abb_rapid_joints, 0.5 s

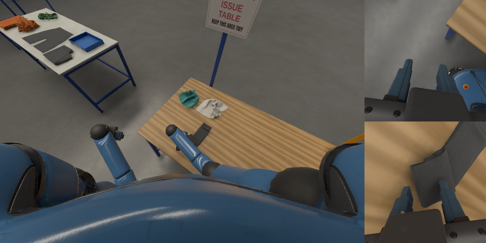R joints -40 13 73 -21 -98 30, 424 -29 44, 7 -41 -91, 15 -90 41, 46. L joints 32 -7 124 2 -96 -42, 400 403 192, 32 15 -93, -15 -97 -21, 42. Torso joints 789. Base. Head 0 60. Camera 97 1 898, 50 0 -87, 0 -100 0
T_ROB_R: MoveAbsJ [-40.2,12.7,73.3,-21.1,-98.4,30.1], vmax, fine, tool0;
T_ROB_R: g_MoveTo 45.9;
T_ROB_L: MoveAbsJ [31.7,-7.1,124.3,2.2,-96.3,-41.7], vmax, fine, tool0;
T_ROB_L: g_MoveTo 42.1;
Set_torso [788.6];
Set_base [0.0,0.0,0.0];
Set_head [0.1,60.1];

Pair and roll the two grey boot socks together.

T_ROB_R: MoveAbsJ [-41.0,14.2,67.1,-23.6,-96.1,32.3], vmax, fine, tool0;
Set_base [-0.1,-0.2,0.0];
Set_head [0.2,60.0];
